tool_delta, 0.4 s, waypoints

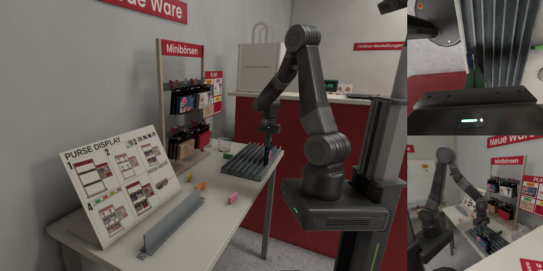R 349 413 1207, 0 100 0, -87 0 49, 1. Base. Camera 524, 0 29 96, 100 -1 0

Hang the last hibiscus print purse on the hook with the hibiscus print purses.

R510509458499499499499 B500500500
